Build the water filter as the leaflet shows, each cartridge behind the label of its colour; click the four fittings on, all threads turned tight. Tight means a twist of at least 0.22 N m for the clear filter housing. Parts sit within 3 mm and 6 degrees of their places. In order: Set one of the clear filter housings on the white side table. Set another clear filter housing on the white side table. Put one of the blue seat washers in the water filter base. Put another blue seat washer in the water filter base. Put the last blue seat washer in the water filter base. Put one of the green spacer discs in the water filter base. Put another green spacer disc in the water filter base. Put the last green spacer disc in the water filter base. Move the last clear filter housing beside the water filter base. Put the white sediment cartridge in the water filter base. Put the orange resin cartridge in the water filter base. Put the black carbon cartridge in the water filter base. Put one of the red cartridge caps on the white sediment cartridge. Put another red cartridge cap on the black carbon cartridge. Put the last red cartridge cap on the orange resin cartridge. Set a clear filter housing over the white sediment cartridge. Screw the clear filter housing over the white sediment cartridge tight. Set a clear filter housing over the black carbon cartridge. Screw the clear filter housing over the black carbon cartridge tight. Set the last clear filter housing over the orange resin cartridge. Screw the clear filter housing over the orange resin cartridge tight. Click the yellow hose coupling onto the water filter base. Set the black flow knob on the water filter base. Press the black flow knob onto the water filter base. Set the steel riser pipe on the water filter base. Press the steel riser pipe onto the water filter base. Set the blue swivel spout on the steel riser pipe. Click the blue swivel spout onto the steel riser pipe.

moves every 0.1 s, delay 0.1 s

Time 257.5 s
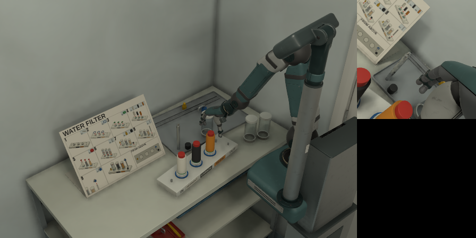C537 R533801625493600501429494570096t516490623i521604624m506601626e597678574

Rt499498500
R500499501
R500493506500501500500
R499486514500502499500t500508501i500494501m500494500
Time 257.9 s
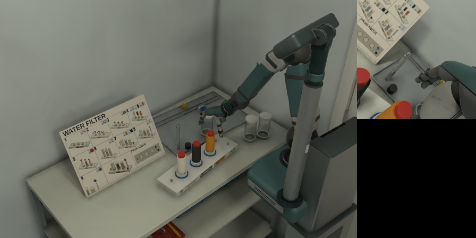C537 R533801625493600501429494570096t515488623i524605624m507606625e597678574

R498486529500504498500t500511501i500485501m500487500
R498492544499506498500t500513501m500487500
R497499552499507498500t500506500i500494500m500494500
R498503555500506498500t500505500i500498500m500495500
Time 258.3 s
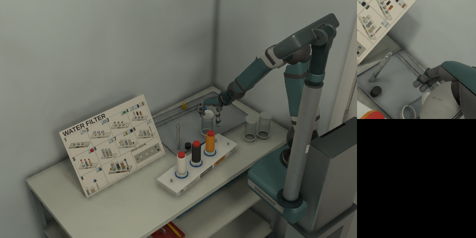C537 R532796639496600500434497575077t515500624i524592625m507594625e597678576

R499505554500506498500t500504500i500497500
R499508552500505498500t500502500i500498500
R499513541500503498500m500499500
R500516526500502499500
